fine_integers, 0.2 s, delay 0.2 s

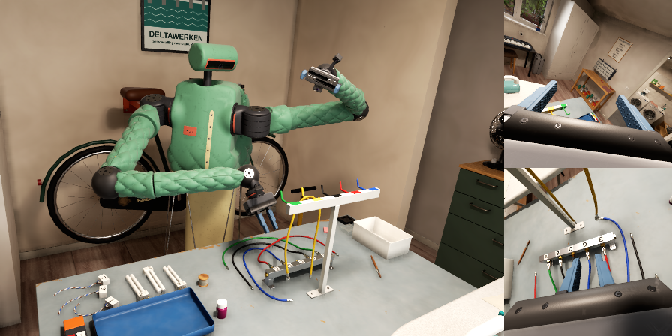R 535 397 168, 39 53 -75, 62 -75 -21, 27. L 448 502 686, 99 -11 -7, -9 -95 29, 110. Camera 1736 471 784, -94 -13 -31, -16 98 8
53466,39679,16754,-24841,-7920,-7943,2711,44766,50194,68612,21077,1936,19281,11000

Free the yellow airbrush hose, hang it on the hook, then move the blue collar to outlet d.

done
